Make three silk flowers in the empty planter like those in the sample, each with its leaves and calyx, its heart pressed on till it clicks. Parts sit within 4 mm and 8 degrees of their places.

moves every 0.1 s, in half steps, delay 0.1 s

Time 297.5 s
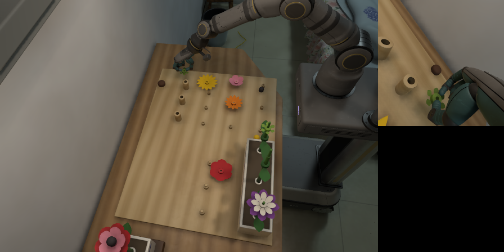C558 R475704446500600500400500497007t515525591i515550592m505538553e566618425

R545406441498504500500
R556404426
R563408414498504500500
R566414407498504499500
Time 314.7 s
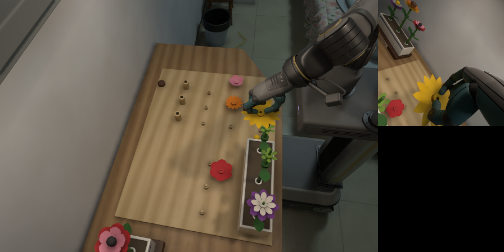C558 R529627329495600502400495493007t515525591i515551592m505538553e604597397

R518496438500496502500
R511516468
R503526489
R500522500
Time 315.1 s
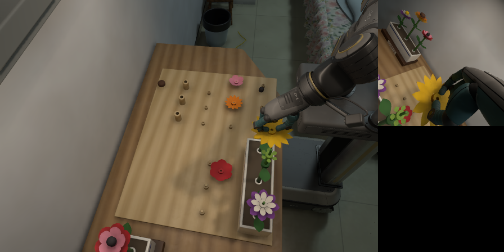C558 R531629323494600502401494492007t515524591i515551592m505538553e602599392

R499514502
R499504502
hold
hold
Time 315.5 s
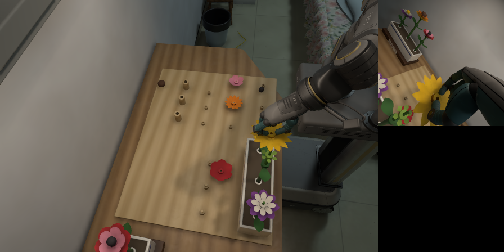C558 R531630323494600502401494492007t515524591i515551592m505538553e603599392

hold
hold
R497498505
hold
hold
R499498504
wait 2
R500510502500498498500
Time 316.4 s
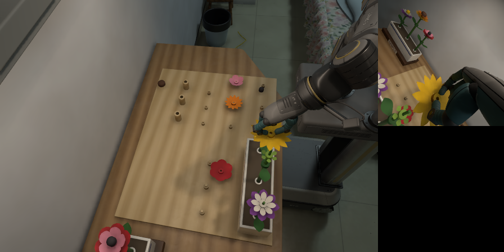C558 R531630323494600502401494492007t515524591i515551592m505538553e603599392

R504522501499498496500
R514540497502494491500
R519552493503494487500
R517558494503494489500
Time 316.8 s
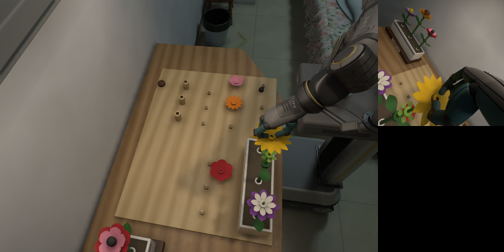C558 R533637322499600503401499489007t515524591i515551592m505538553e603599392

R510556498
R502544501500498498500
R500532502t499505498
R499524502
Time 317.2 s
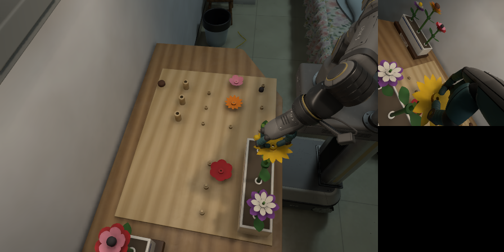C558 R534644322500600503401501488007t515524591i515551592m505538553e603599392

R499520502
hold
hold
hold
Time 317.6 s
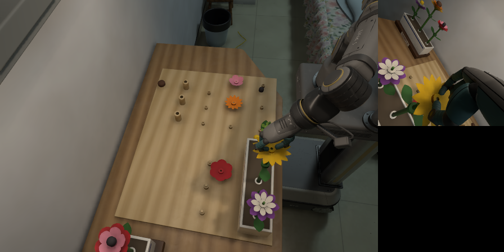C558 R534647322500600503401501488007t514525591i515551592m505538553e603599392

hold
R499510502
R499522502
R499528502
R499526502t500503498i500497498
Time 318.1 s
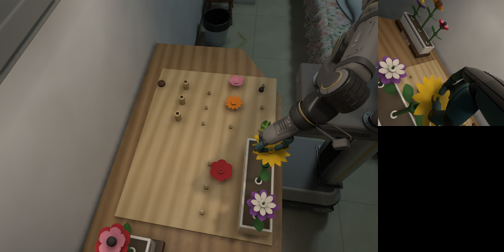C558 R534650322500600503401501488007t514525591i515551592m505538553e603599392

R499516504t500501499i500499499
R499508502t500499500i500501500
Rt500498500i500501500
Rt500497500i500502500
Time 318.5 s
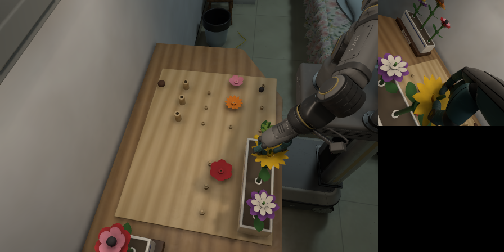C558 R534652322500600503401501488009t514523591i515552592m505538553e603599392

Rt499495500i499507500m500499503
Rt500498500i499506500m500499506
Rm500499506
Rm500500505
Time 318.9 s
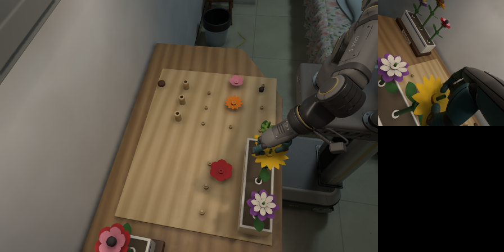C558 R534652322500600503401501488014t514520591i514557592m505536558e603599392

Rm500500504
hold
hold
R501486504
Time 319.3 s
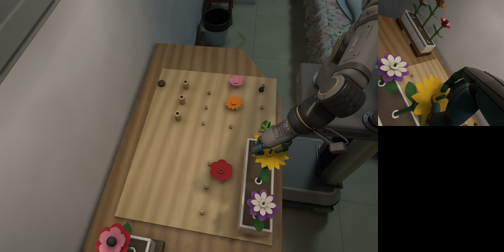C558 R534652322500600503401501488014t514521591i514558592m505536562e603599392

R501470504
R501448504
R498438507
R495446522
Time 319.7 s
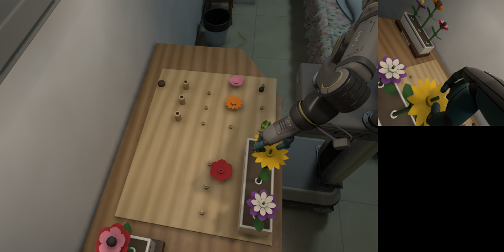C558 R534644322500600503401501488014t514521591i514558592m505536562e603599393

R493468545500502500500
R487496580500506500500
R483520605500508500500
R481536622498510500500
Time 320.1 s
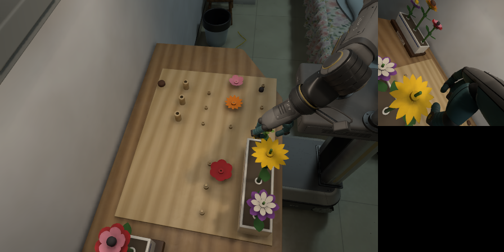C558 R532643335500600503400500491014t514521591i514558592m505536562e606596399

R480546629498510499500
R481552630498512499500
R480556629500512498500
R480558627500514500500
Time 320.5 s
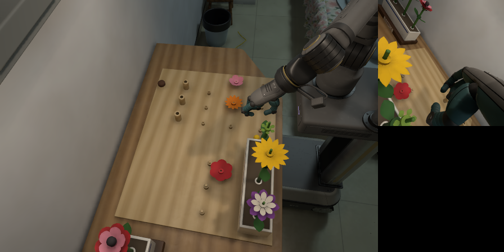C558 R530651353501600501400501496014t514521591i514558592m505536562e612594411

R482562626500514500500
R481564624500514500500
R483568622500514500500e517500535
R482570620500514500500
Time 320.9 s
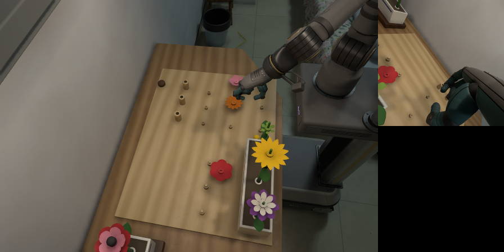C558 R527663376501600501400500505014t514521591i514558592m505536562e617594417

R483576615500512500500
R483580613498512500500
R484586609498512500500
R484592603500512500500
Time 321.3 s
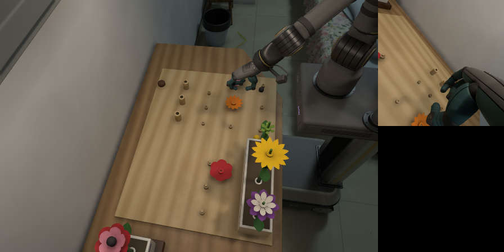C558 R525675393500600500401500511014t514521591i514558592m505536562e617594419

R486600592500512500500
R487606573500510502500
R491604554500508502500
R497586530500504500500
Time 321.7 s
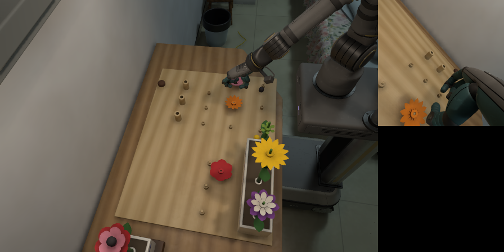C558 R523694407500600500402500518014t514521591i514558592m505536562e608594413

R499562513
R501534504
hold
hold
